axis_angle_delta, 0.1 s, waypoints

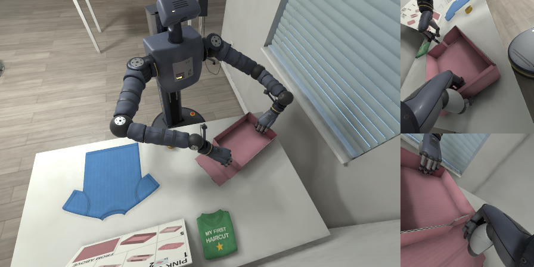R 633 -60 832, 20 21 -96, 65 70 29, 0, tips 21 44 81, 17 48 125, 6 43 74, -10 40 66, -22 39 60. L 561 262 799, -1 12 -99, -11 99 12, 9, tips 15 -39 123, 20 -62 125, 4 -63 124, -13 -63 122, -27 -63 109. Base. Camera 856 -403 1677, -42 32 -85, 54 84 5

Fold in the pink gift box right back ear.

right position: 0.0 0.1 0.0; thumb: 0.0 0.0 0.0; index: 0.0 0.0 0.0; middle: 0.0 0.0 0.0; ring: 0.0 0.0 0.0; little: 0.1 0.0 0.0
left position: 0.0 0.1 -0.1; rotation: 0.94 0.05 0.34 0.3; gripper: 2.4; thumb: 0.0 1.3 0.1; index: 0.0 -1.2 0.1; middle: 0.0 -1.0 0.1; ring: 0.0 -1.0 0.0; little: 0.0 -0.9 0.0
base: 0.0 0.0 0.0
